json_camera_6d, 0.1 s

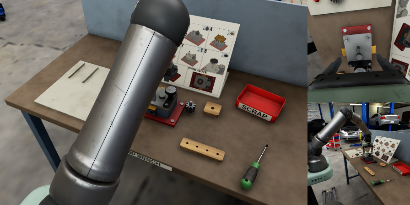R 24 -55 941, 1 71 70, 43 -64 64, 110. Camera 741, -1 -71 -70
{"arm": {"position": [0.024, -0.055, 0.941], "rotation": [-0.901, -0.297, 0.316, 0.434, -0.637, 0.637], "gripper": 0.110}}

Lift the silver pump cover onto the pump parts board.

{"arm": {"position": [0.023, -0.036, 0.961], "rotation": [-0.905, -0.291, 0.311, 0.426, -0.639, 0.640], "gripper": 0.110}}
